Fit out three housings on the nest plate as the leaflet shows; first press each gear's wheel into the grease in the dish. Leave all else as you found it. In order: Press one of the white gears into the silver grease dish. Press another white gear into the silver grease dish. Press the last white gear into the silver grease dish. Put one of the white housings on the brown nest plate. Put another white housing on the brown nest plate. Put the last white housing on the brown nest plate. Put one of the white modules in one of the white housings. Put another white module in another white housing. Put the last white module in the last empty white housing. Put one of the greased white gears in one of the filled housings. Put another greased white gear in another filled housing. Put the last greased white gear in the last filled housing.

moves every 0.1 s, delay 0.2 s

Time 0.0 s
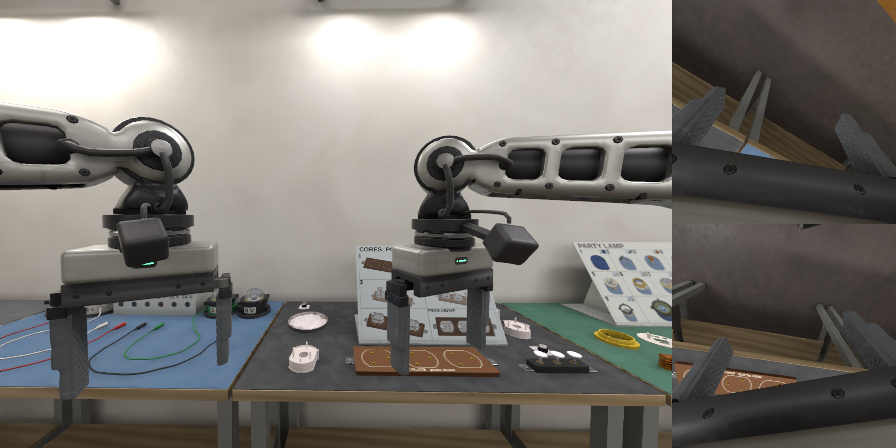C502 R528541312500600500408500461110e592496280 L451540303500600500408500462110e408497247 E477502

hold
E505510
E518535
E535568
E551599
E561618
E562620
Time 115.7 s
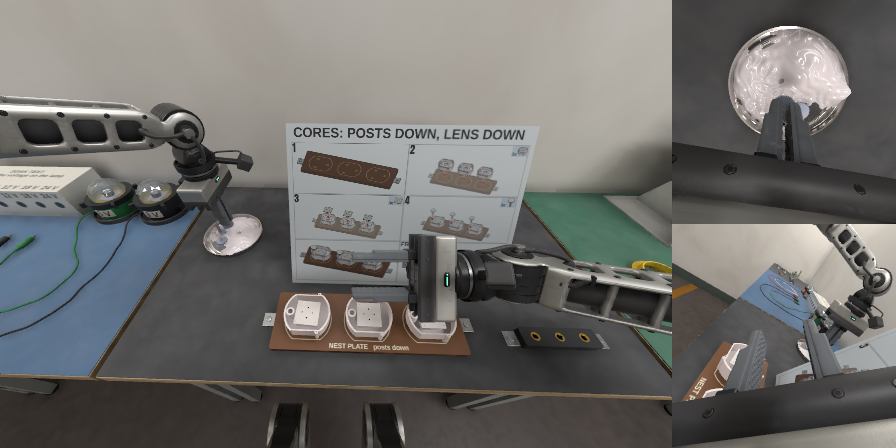C546 R503565289400500500500429571038e619547257 L434588340504600500498500400005e392515285 E500546

L537480469496486473500e478505475
L540483467494486470500
L541482466492486469500
L541483466491487469500
L541485466490488469500
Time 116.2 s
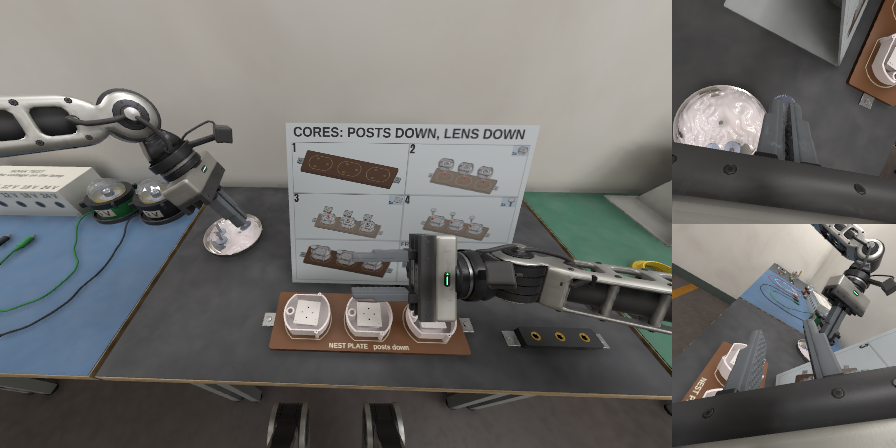C546 R503565289400500500500429571038e619547257 L453576325548588499519489402005e381516273 E500546

L540488465488489469500
L540491465487491469500
L539492465486492469500
Re500504497 L538493465485494469500
L537494468486495471500
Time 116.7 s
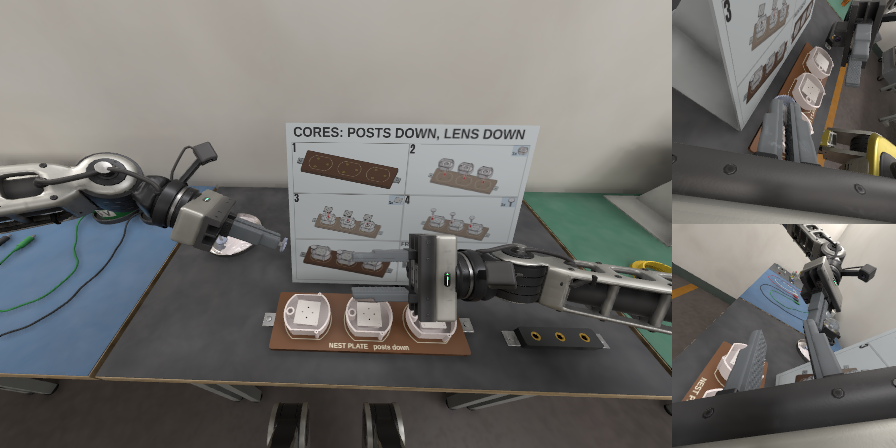C546 R503565289400500500500429571038e619547257 L476568305588547498522455413005e373527261 E500546

L536494471487496474500
L531496478489498481500
L522498487494499489500
L513499494497499495500
L505500498499500498500
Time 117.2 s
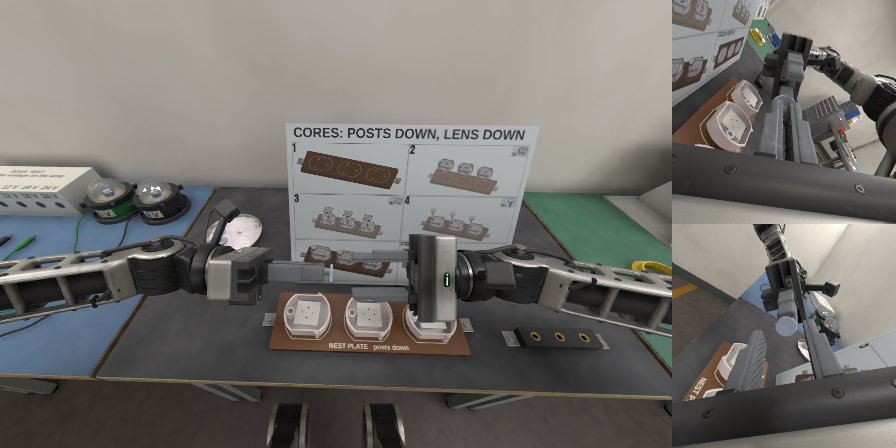C546 R503565289400500500500429571038e619548257 L494565290600503499501430428005e375544261 E500546

hold
hold
hold
R494502500
R488503499e494512506
R487502499e493513506
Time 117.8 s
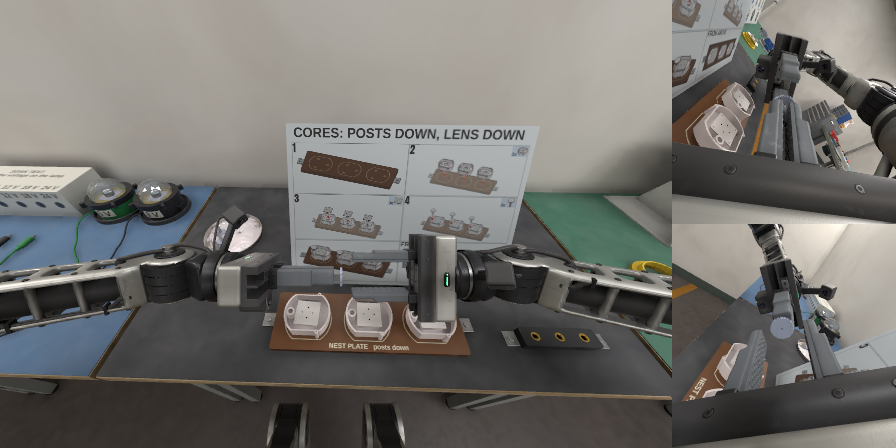C546 R503565289400500500500429571038e619548257 L496565289600500499499429429005e377548262 E500546

R489501500e495510505
R493500500
hold
hold
hold
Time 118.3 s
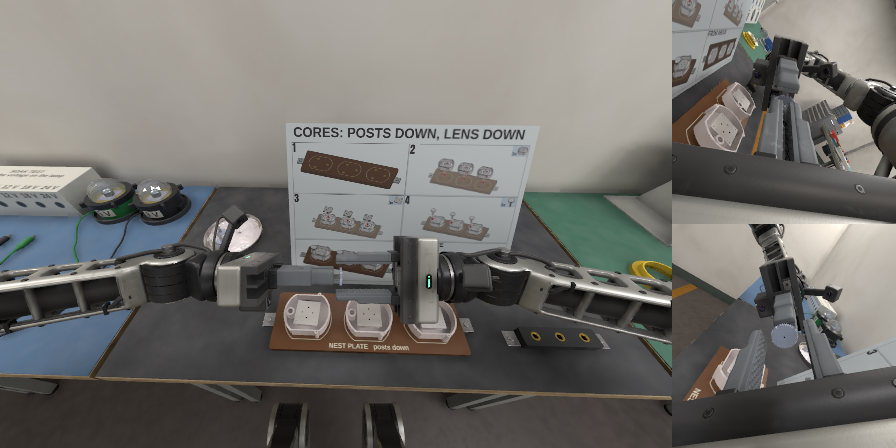C546 R497566289400500500500429571038e616553260 L496565289600500499499429429005e377548262 E500546

R500500500500500499462
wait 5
L500500500500500500514
hold
hold
hold
hold
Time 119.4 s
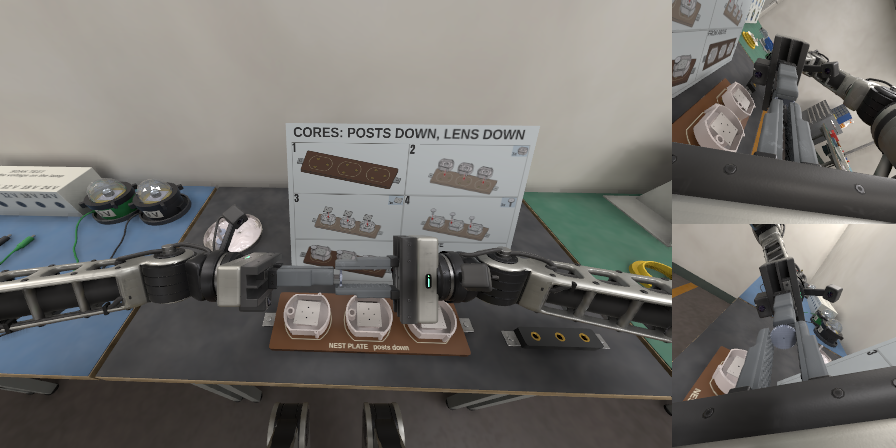C546 R497566289400501500500429571023e616552260 L496565289600500499499429429005e377548262 E500546

hold
Re500505497
Re499511493
Re498514491
Re498515490
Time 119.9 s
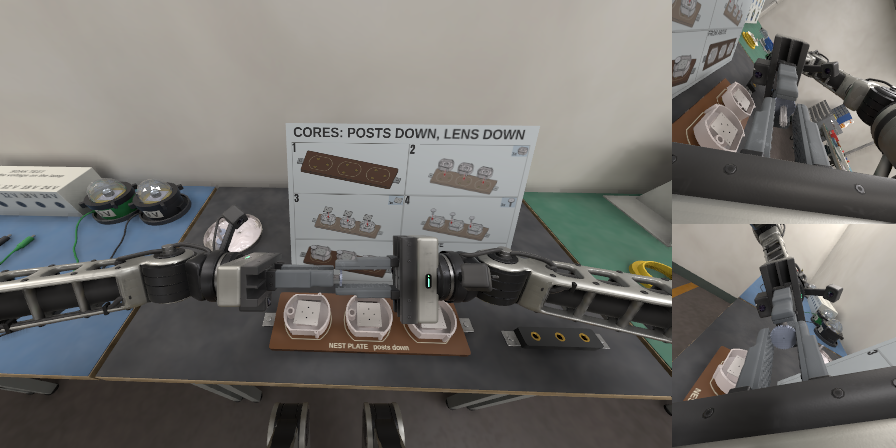C546 R497566289400501500500429571023e616553259 L496565289600500499499429429019e377548262 E500546

Re497516489 L500500500
Re496516489
Re495517489
Re494518488
R501500501e495516488 L497500500
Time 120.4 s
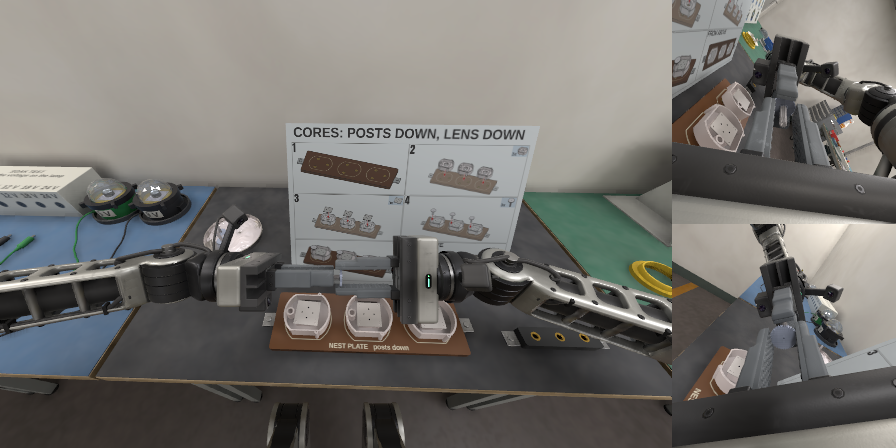C546 R497566289400501500499429571023e615562254 L496565289600500499499429429019e377548262 E500546

R503500501 L490500500
R503501500500501498500 L480502504500500503500
R501503499500500492500 L469505510500500510500
R497505499500500486500 L464507516501500517500
R492507499500500481500e503474529 L467509521501500521500
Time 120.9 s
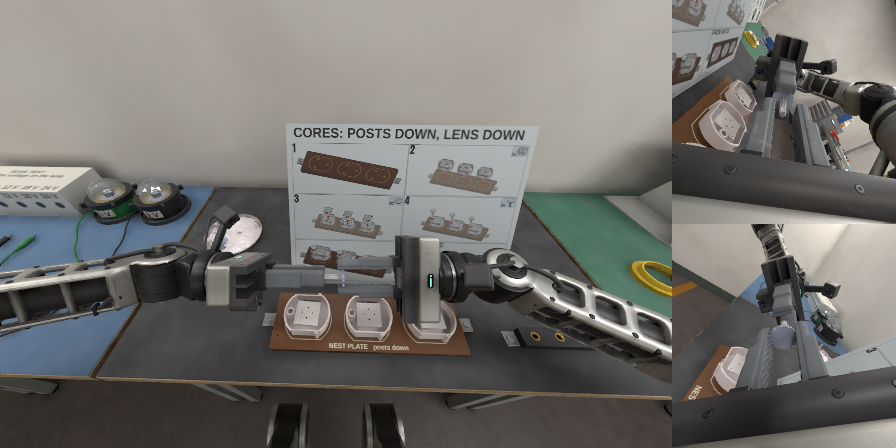C546 R498567289400502501499429571023e613567250 L491566290600502499501429429019e374546259 E500546

R489508499499500479500 L471511523500500523500
R488509500499500477500 L470512525500500524500
R487509500499500475500 L467513527500500526500
R486509500499501473500 L464513528500500529500
R485509501500502471500 L461513531501500531500
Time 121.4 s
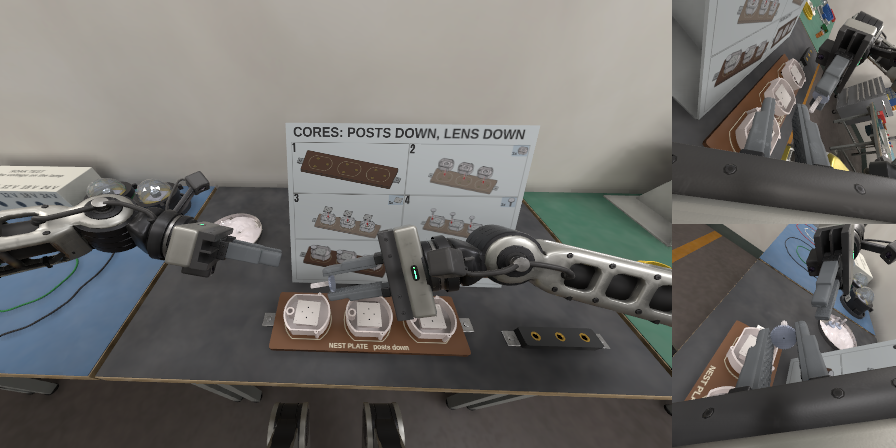C546 R493570289407536500474435571023e613554266 L473571301592540499527436428019e371531255 E500546

R485509501500502469500 L458514533501501533500
R486509500499502468500 L455514534500501534500
R486509500499501467500 L455512534500500534500
R487508498500501467500e430460535 L455511533501500534500
R487507498500501469500e429460523 L457512532501501533500
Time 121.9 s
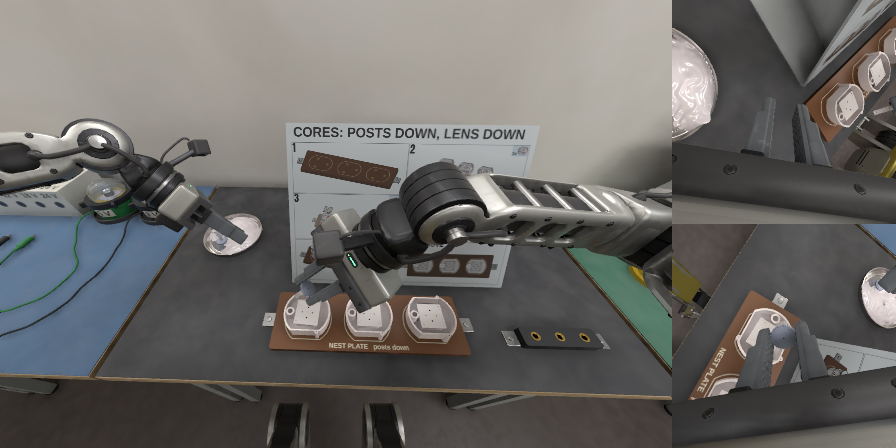C546 R485575289440580500445459573023e589544294 L451578319554584500558463427019e375523264 E500546

R489507499500500472500e435470513 L465515526500501527500
R491507499500500476500 L475518518500501519500
R493507499500500484500 L487518509500501511500
R496507499500500492500 L497515502
L501508500
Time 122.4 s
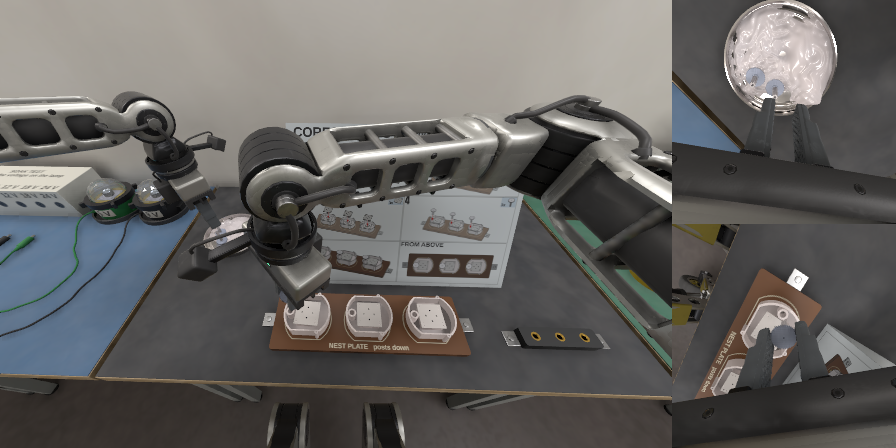C546 R479580288493600500432495573023e553527305 L430585334504600501568498427019e384517278 E500546

R500501500500500500500
hold
hold
R500503500 L501505500e502499502
R500506500 L501511500e502499502
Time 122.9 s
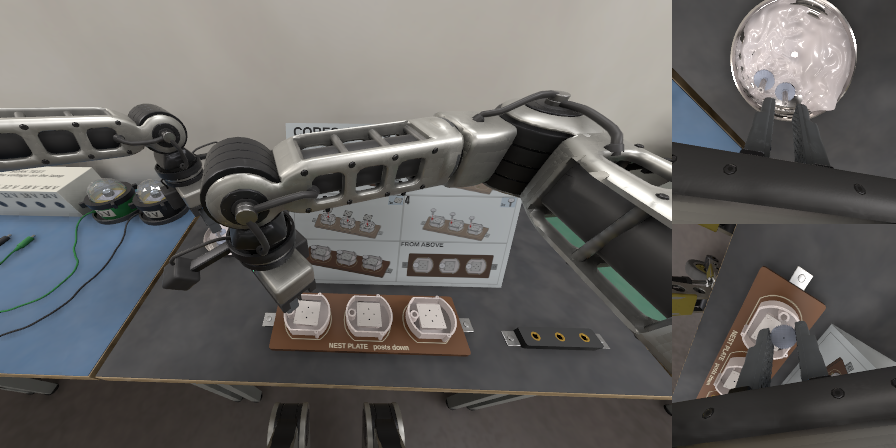C546 R478581288500600500432500574023e548526305 L429589335500600500568500427019e385518279 E500546

R500507500 L501516500e502504503
R500506500 L501518500
R500504500 L500515500
L500509500
hold
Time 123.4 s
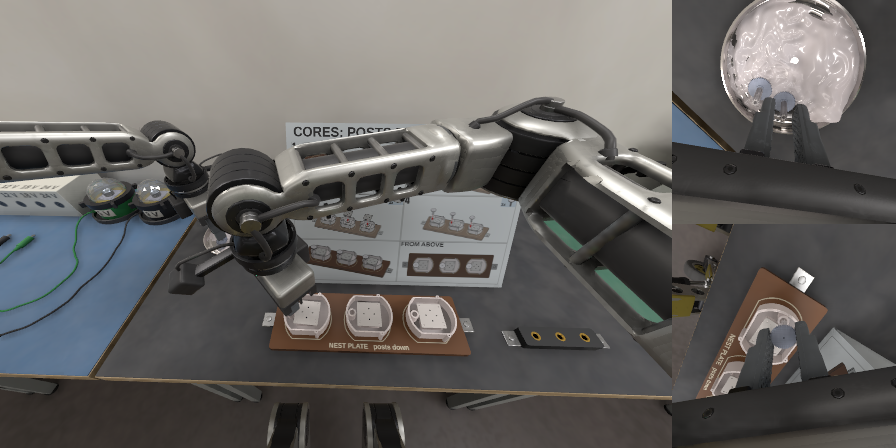C546 R478584288500600500432500574023e548528305 L429596335500600500568500427019e386519281 E500546

L500501500
hold
hold
R500502500
R500503500
R500504500
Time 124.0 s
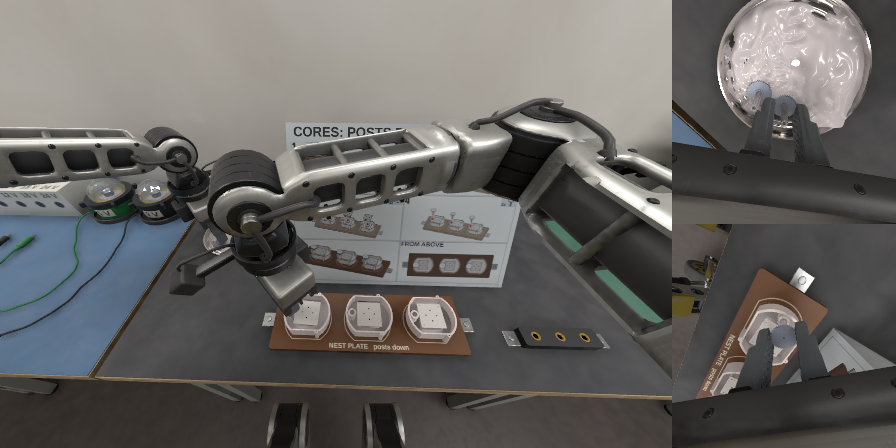C546 R478584288500600500432500573023e548528305 L429598335500600500568500427019e387521281 E500546

R500504500
hold
R500501500
hold
hold
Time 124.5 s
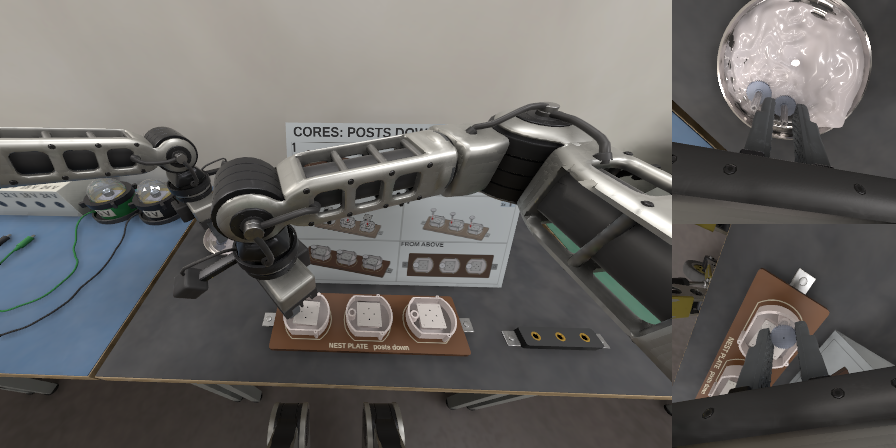C546 R478586288500600500432500573023e548529305 L429598335500600500568500427019e387521281 E500546

R500503500
R500506500
R500507500
R500506500
R500504500
hold
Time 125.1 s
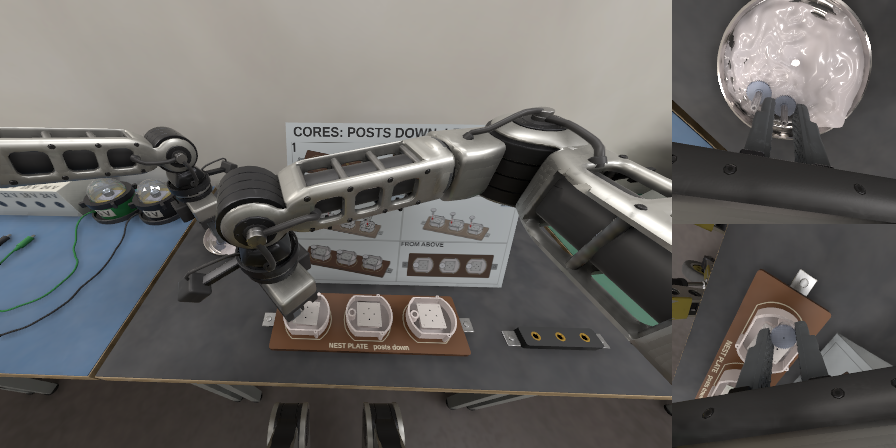C546 R478589288500600500432500573023e548530305 L429598335500600500568500427019e387521281 E500546

hold
hold
R500497500
R500494500
R500490500
R500487500
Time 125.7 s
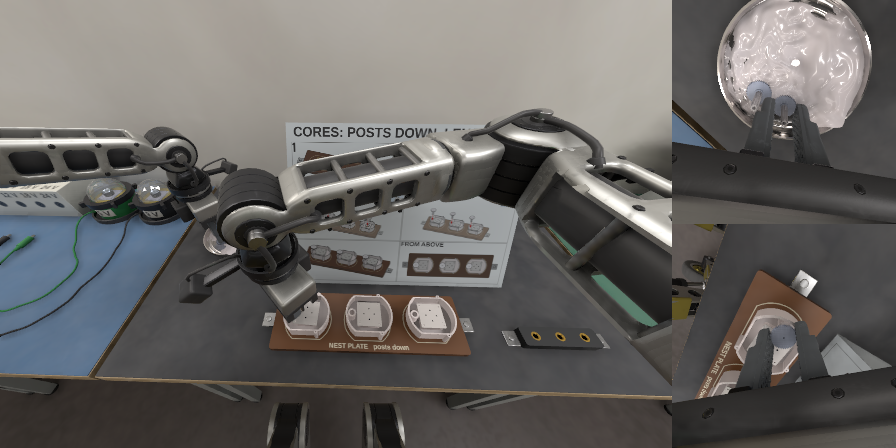C546 R478588288500600500432500573023e548530305 L429598335500600500568500427019e387521281 E500546

R500489500
R500492500
hold
hold
hold
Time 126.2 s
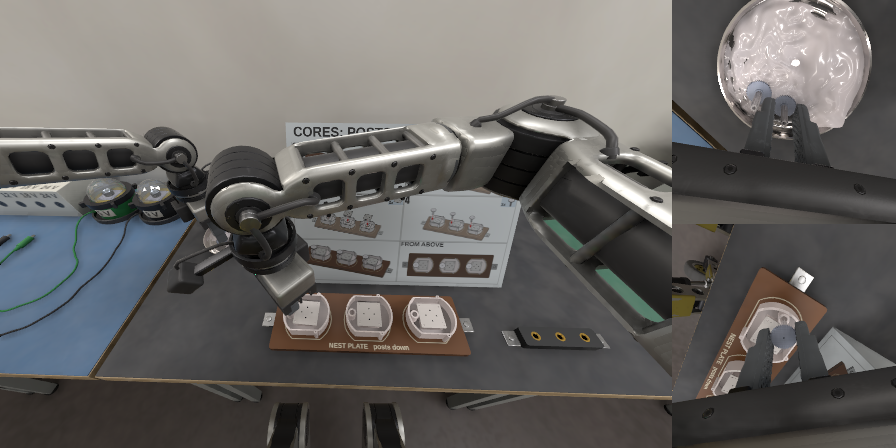C546 R478583288500600500432500573023e548528305 L429598335500600500568500427019e387521281 E500546

R500501500500500499500
R500502500 L501500500
R500503500500500499500
R500503500500500498500
hold
hold
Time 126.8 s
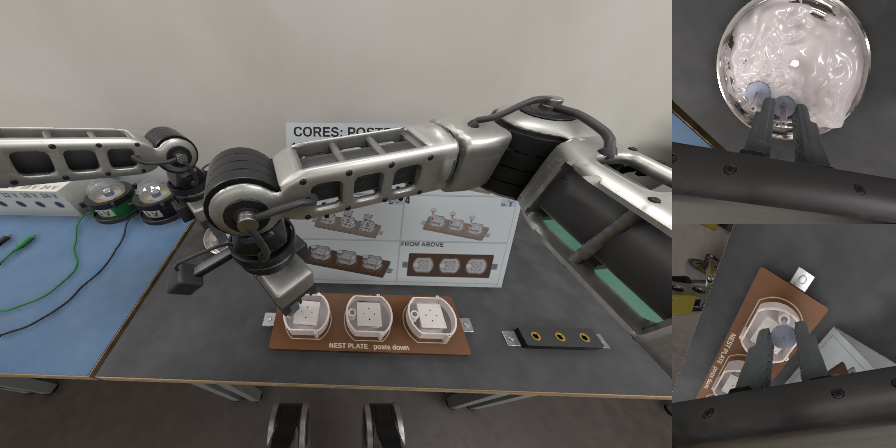C546 R478584288501600500432501573023e547528305 L429598335500600500568500427019e387521281 E500546

hold
R499501500
R499503500
R499504500
R500504500
hold
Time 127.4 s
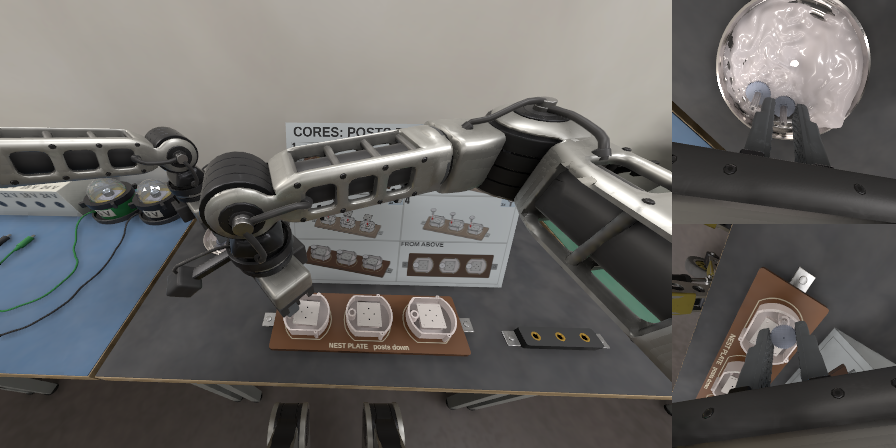C546 R478585288503600500432502573023e546528305 L429598335500600500568500427019e387521281 E500546

hold
R500500500
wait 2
R500503500
R500506500
R500507500
R500506500
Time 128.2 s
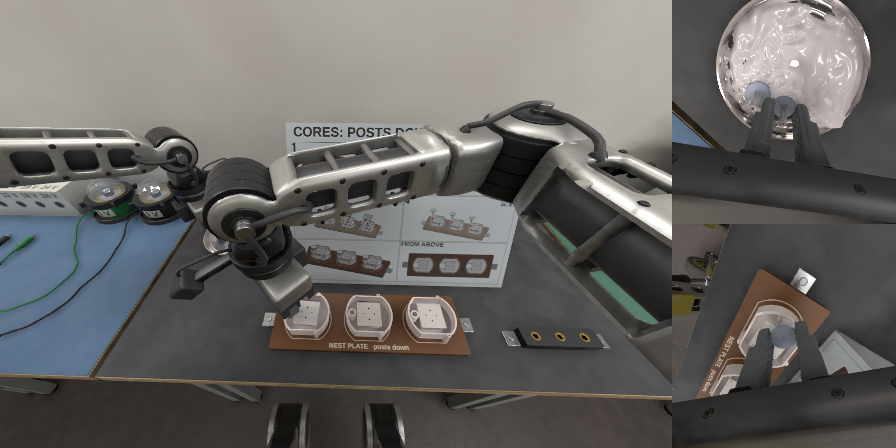C546 R477586288503600500432502573023e546529305 L429598335500600500568500427019e387521281 E500546

R499504500
hold
R500500500
hold
R500500500500500500515 L500500500500500500481
